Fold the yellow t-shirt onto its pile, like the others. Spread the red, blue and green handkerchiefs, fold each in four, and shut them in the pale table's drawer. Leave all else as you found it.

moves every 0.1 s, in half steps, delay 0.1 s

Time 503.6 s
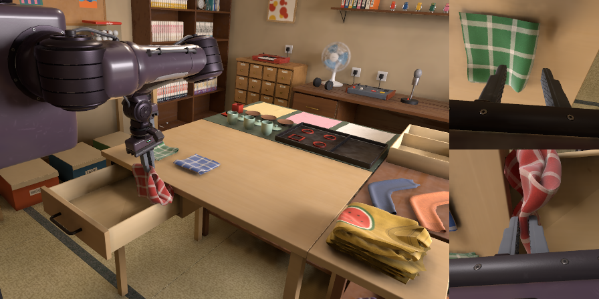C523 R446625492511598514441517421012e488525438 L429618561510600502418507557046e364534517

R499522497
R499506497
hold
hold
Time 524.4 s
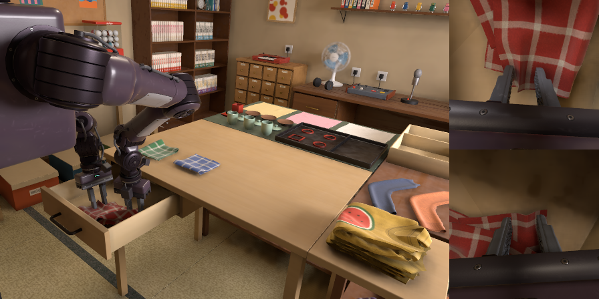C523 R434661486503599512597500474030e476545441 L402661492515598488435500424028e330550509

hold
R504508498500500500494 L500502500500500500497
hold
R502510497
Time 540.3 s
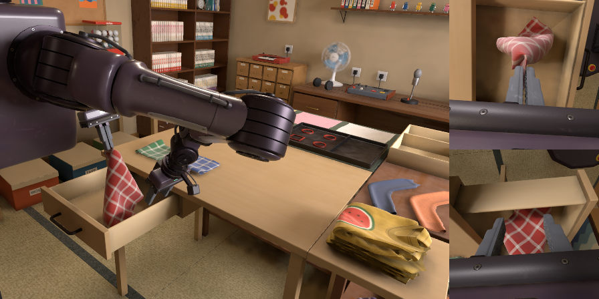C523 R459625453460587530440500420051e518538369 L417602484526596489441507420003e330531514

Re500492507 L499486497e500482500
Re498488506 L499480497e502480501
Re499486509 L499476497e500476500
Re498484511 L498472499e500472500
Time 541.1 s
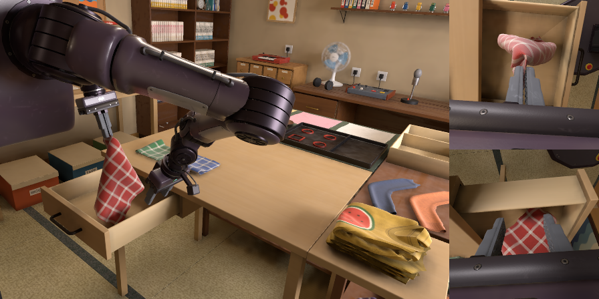C523 R459625453460587530440500420051e517530372 L417590484526596489441507420003e330518514

Re496478514 L498460499e500460500
Re496478514 L498458499e500460500
Re494480513 L498458499e502460501
Re494480513 L499460497e502462501
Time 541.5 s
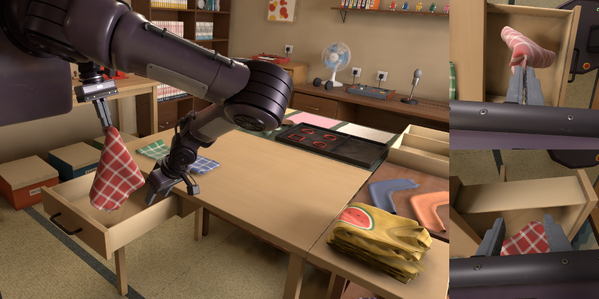C523 R459625453460587530440500420051e516525375 L417581484526596489441507420003e330509514

Re494480513 L499462497e502464501
Re494480513 L498464499e500466500
Re495484511 L498468499e500470500
Re495486508 L498474499e502474501
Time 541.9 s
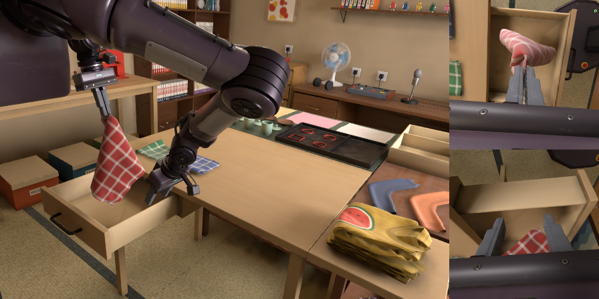C523 R459625453460587530440500420051e515521377 L417573484526596489441507420003e330502514

L499480497e502480501
R498496499 L499484497e502486501
L499490497
hold
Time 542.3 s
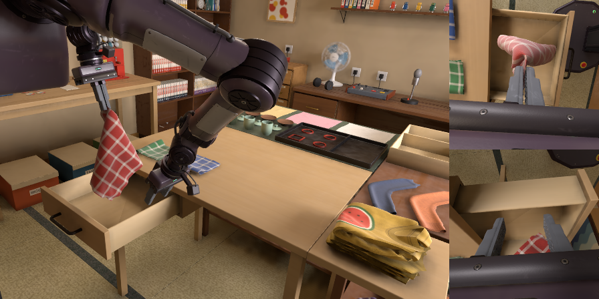C523 R459625453460587530440500420051e514519378 L417570484526596489441507420003e330498514

hold
L498498499
hold
hold
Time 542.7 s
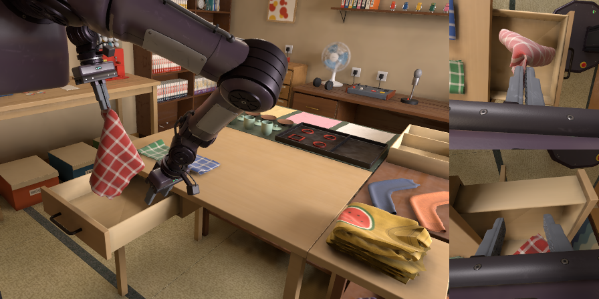C523 R459625453460587530440500420051e514519378 L417570484526596489441507420003e330498514

hold
hold
hold
hold
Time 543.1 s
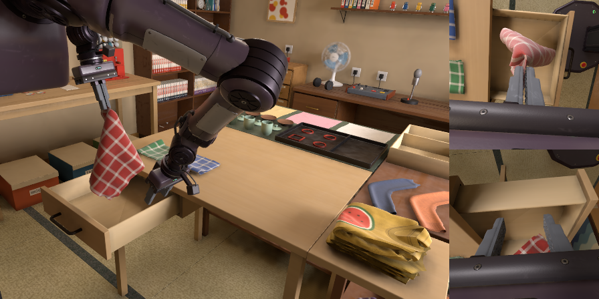C523 R459625453460587530440500420051e514519378 L417570484526596489441507420003e330498514

hold
hold
hold
hold
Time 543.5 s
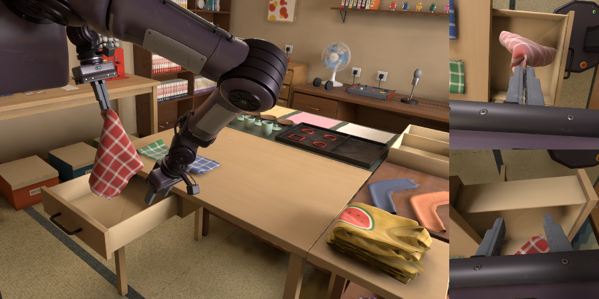C523 R459625453460587530440500420051e514519378 L417570484526596489441507420003e330498514

hold
hold
hold
hold
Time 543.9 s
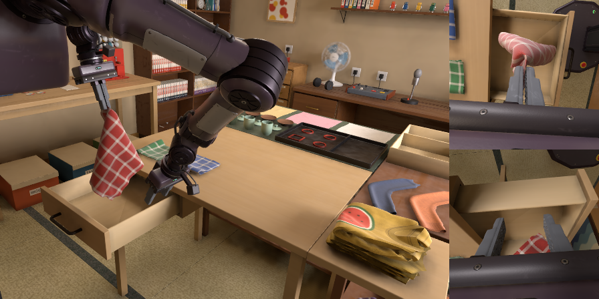C523 R459625453460587530440500420051e514519378 L417570484526596489441507420003e330498514

hold
hold
hold
hold
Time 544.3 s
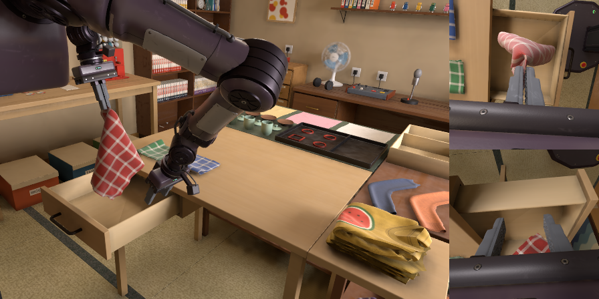C523 R459625453460587530440500420051e514519378 L417570484526596489441507420003e330498514

hold
hold
hold
hold
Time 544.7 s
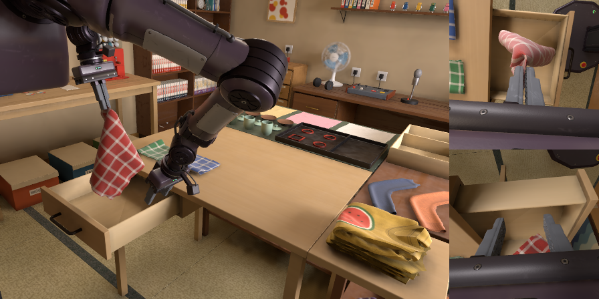C523 R459625453460587530440500420051e514519378 L417570484526596489441507420003e330498514

hold
hold
hold
hold
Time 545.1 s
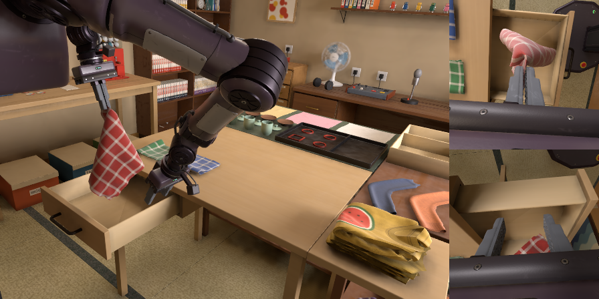C523 R459625453460587530440500420051e514519378 L417570484526596489441507420003e330498514

hold
R499496502502500504492 L498498499503508499500
R497494505505498508500 L498496499504514498500
R497494505506498509500 L498496499504518498500
R496494507506498509500 L498496499504520498500
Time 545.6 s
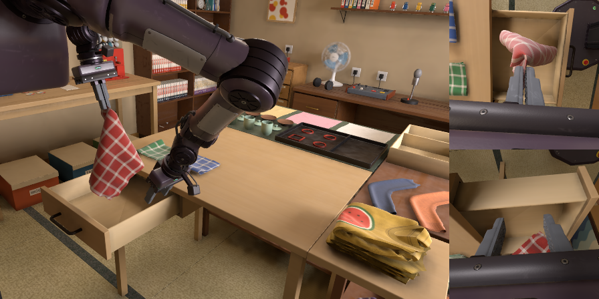C523 R459624454456584531441500419051e514520377 L417569484526596489435509424003e330498514

R495492508507498512500 L501496498504520498500
R495492508507498512500 L500496500506520499500
R495492508507498512500 L500494500506522499500
R493490510508498513500 L498494499506524499500
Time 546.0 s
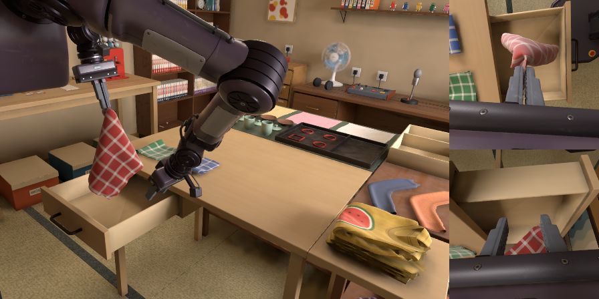C523 R458623456449579535442499418043e514520376 L417569484525596488424512436003e330498514

R493490510508498513500 L498496499506526499500
R493490510508498513500 L500496500507526497500
R491490511508496513500 L500494500507528497500
R493490510510496514500 L498494499506528499500e507480504
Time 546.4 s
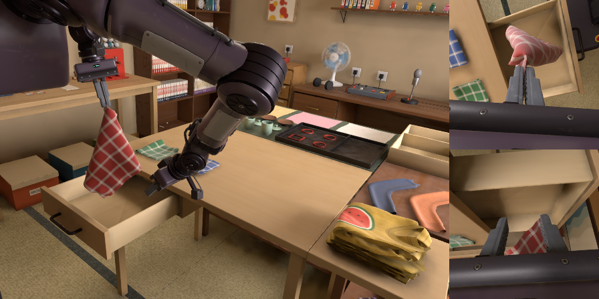C523 R456621458441571538444498417043e513521376 L417568485524596488413516453003e331497514

R493488510509498515500 L500494500506528499500
R493488510509498515500 L501494498507530497500e505482503
R492488512509496515500 L498496499507530497500
R492488512509496515500 L498494499507530497500
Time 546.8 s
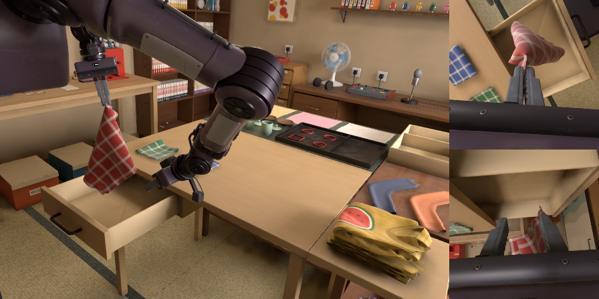C523 R455619461432561541446498416043e512523377 L418567485522597487405519475003e332493515

R494488513510498514500 L500494500506530499500
R495488511510498514500 L500494500506530499500
R493488510509496515500 L500494500507530497500e508488503
R493488510511496517500 L498494499507528497500e506478502
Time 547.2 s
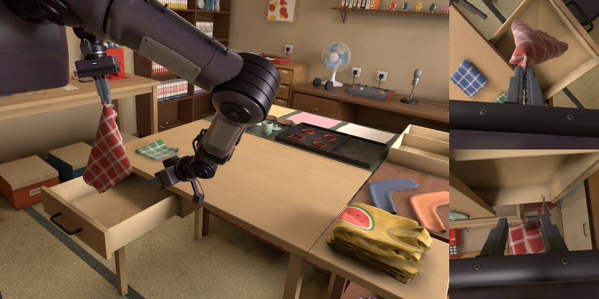C523 R454616464425550544449498414043e511526379 L418566485521597487402521498003e334492516

R493490510510498514500 L498494499507528497500
R493490510508498513500 L500494500507528497500
R493488510509498515500 L500496500506528499500
R495488508509498515500 L500496500506528499500e509484504
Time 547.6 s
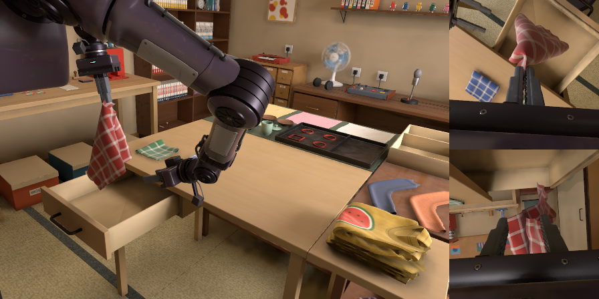C523 R453614466419538545451498413043e509529381 L418565485520597487405522520003e335489516

R496488509508498513500 L500496500504526498500e506474502
R496490509507498512500 L498494499504524498500
R493490507507496512500 L497494501506522499500
R496490507508498510500 L498496499506522499500
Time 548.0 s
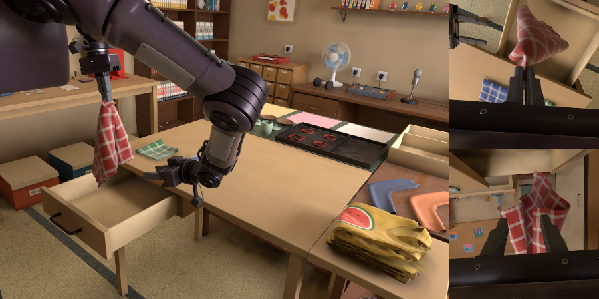C523 R452612469415526545453498412043e507531383 L418564486518597487411522540003e336485516

R496490507508498510500 L500496500504520498500
R497492505508498510500 L500496500504520498500
R497492505506498509500 L498496499504518498500
R497492505505498508500 L498496499503516499500
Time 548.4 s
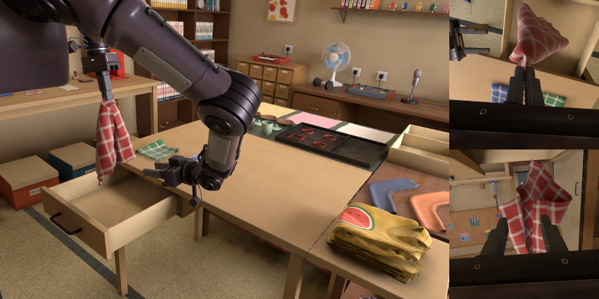C523 R451610470412517545454500411043e505534385 L418563486517598487419522554003e337485516

L498496499503510499500
L499498497
hold
hold
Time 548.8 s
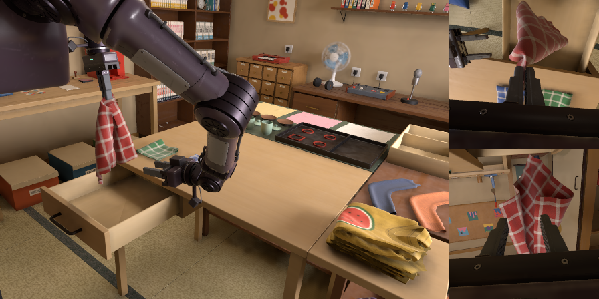C523 R451609471412514545455500411043e504534386 L418563486517598488422521559003e337485516

hold
hold
hold
hold
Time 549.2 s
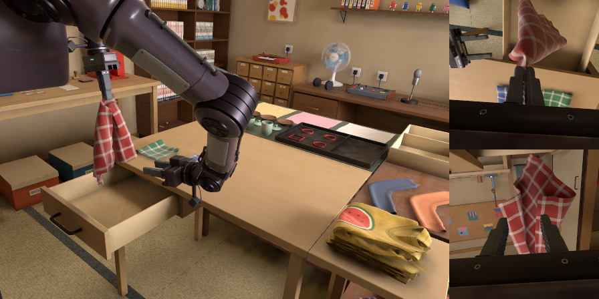C523 R451609471412514545455500411043e504534386 L418563486517598488422521559003e337485516

hold
hold
hold
hold
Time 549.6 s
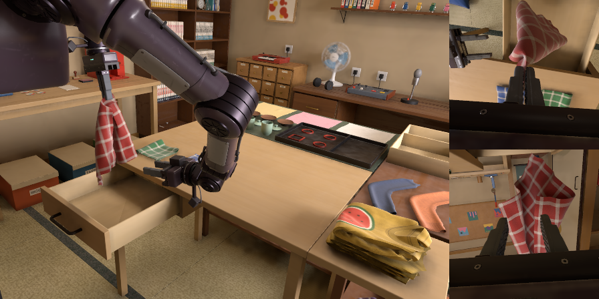C523 R451609471412514545455500411043e504534386 L418563486517598488422521559003e337485516

hold
hold
hold
hold
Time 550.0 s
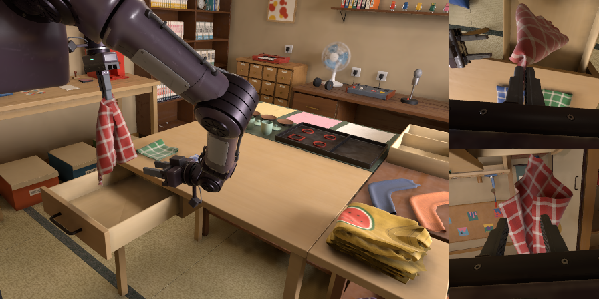C523 R451609471412514545455500411043e504534386 L418563486517598488422521559003e337485516

hold
hold
hold
hold
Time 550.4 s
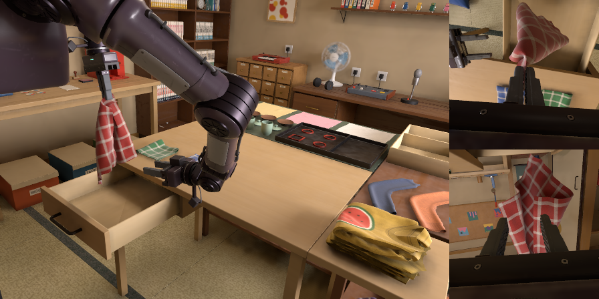C523 R451609471412514545455500411043e504534386 L418563486517598488422521559003e337485516

hold
hold
hold
hold
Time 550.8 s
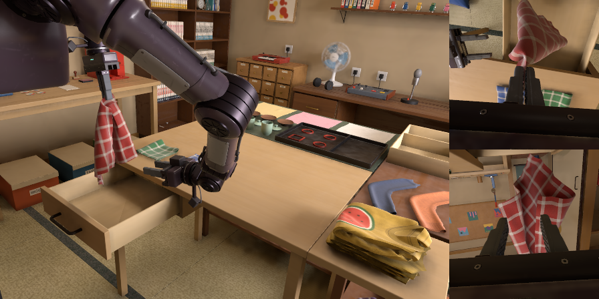C523 R451609471412514545455500411043e504534386 L418563486517598488422521559003e337485516

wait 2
R497498501500498500500 L498498499500504500500
R497496501499496497500 L498498499500510500500
R499494502499494497500 L499500497500514500500
R499494502498494496500 L499500497500514500500
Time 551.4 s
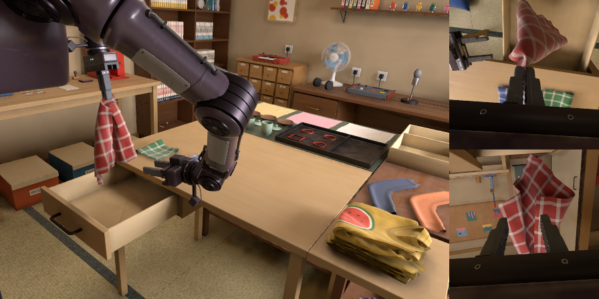C523 R451609471411515543457500410043e505534388 L418563486516598487425521563003e337485516

R498494503499494494500 L498500499500514500500e507490500
R499496502499494494500 L498498499500516500500
R498494503499492494500 L499498497500518500500e509480501
R498492503499492494500 L499498497500518500500
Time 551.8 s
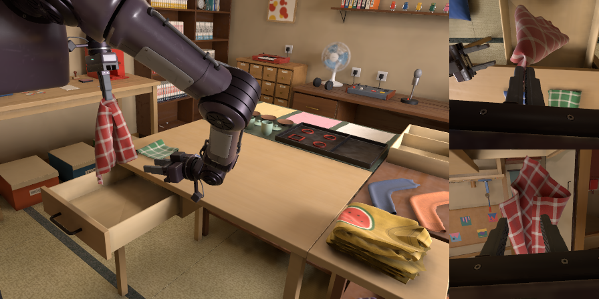C523 R451608472410519538461501408043e506531391 L418563486515598485433521571003e339482516

R498492503499492494500 L499498497500518500500
R496494502499492494500 L497500498500520500500
R497492505497492493500 L498500499500520500500
R498494503497492493500 L499498497500520500500
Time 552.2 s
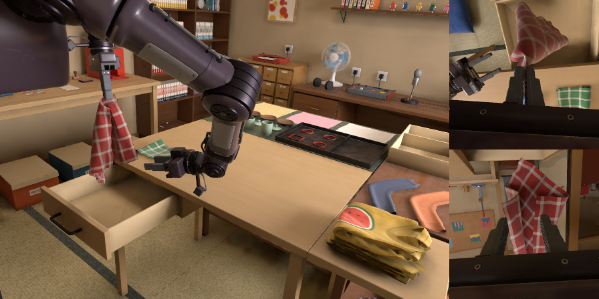C523 R451607473408523532467501406043e507528395 L418563486512598483444521580003e340481517

R498492503499490494500 L499498497500520500500
R498492503499490494500 L499500497500522500500
R499492504499492494500 L498500499500520500500
R499494502497492493500 L498498499501520498500
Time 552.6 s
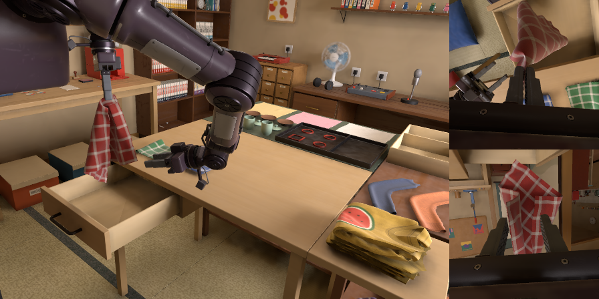C523 R450605475407528526474501404043e507525399 L418563486509598481458521588003e342480517

R498494503497492493500 L498498499501520498500
R498494503499492494500 L497498498502518501500
R498492503499492494500 L498500496502516501500e513486502
R498492503499492494500 L499500497500516500500
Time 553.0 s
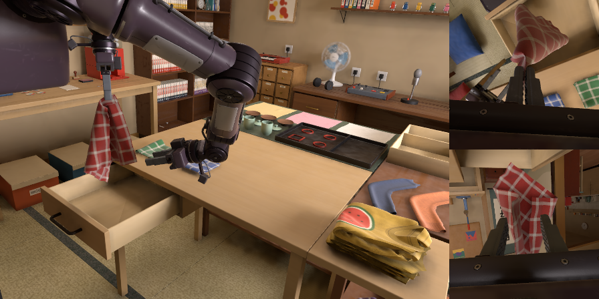C523 R450604476407532520479500402043e507522403 L418563486506598481471520593003e344479517

R499494502499492494500 L499498497500516500500e516482498
R497496501498494496500 L498498499500516500500
R497494501499496497500 L498498499500514500500
R497496501499496497500 L498498499500510500500
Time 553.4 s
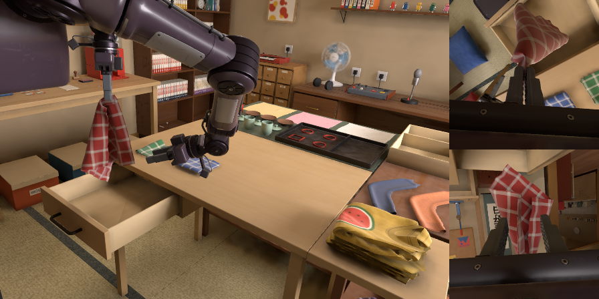C523 R450603477408536514485500401043e507520407 L418563486504598480482521596003e346476517

R500496500499496497500 L499498497500506500500
hold
hold
hold
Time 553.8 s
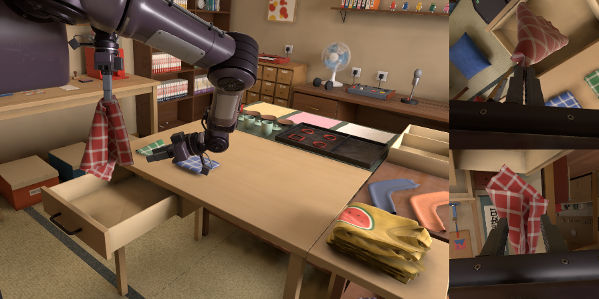C523 R450603477408537512487500401043e506519408 L418563486503598479486521597003e347476517

hold
hold
R498500496
hold
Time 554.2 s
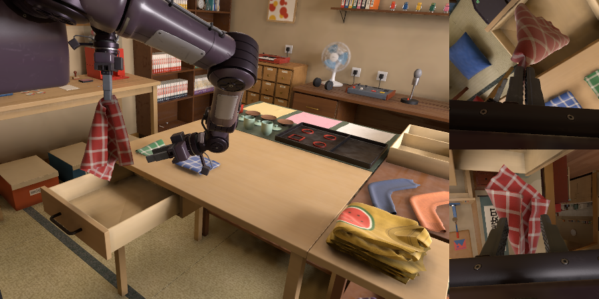C523 R450603477408537512487500401043e506519408 L418563486503598479486521597003e347476517

hold
hold
hold
hold
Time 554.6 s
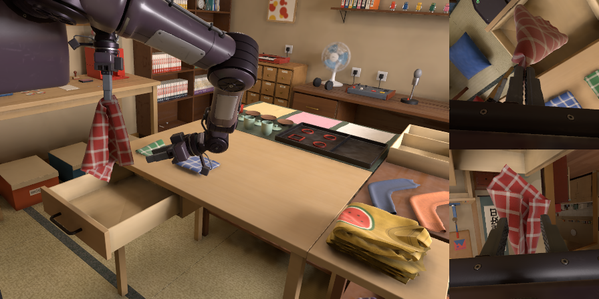C523 R450603477408537512487500401043e506519408 L418563486503598479486521597003e347476517

hold
hold
hold
hold
hold
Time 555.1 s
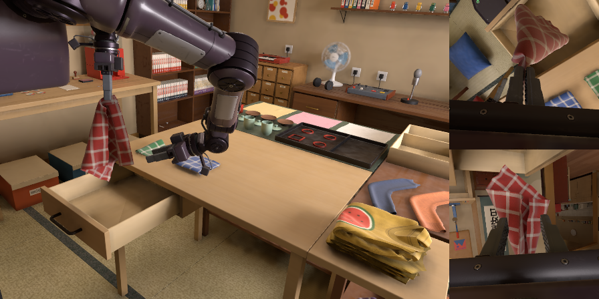C523 R450603477408537512487500401043e506519408 L418563486503598479486521597003e347476517

hold
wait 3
R491500499
R484502502
R479504503
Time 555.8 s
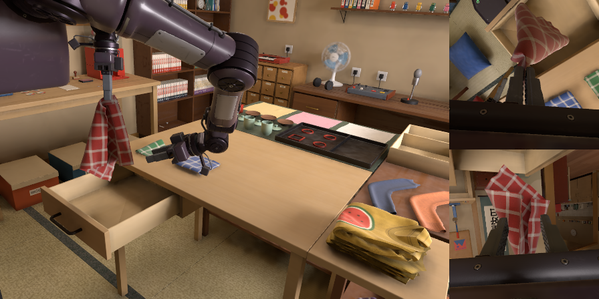C523 R449603477408537512487500401043e506520408 L418563486503598479486521597003e347476517

R476506504
R473506504502500501500
R473506504
R473508504
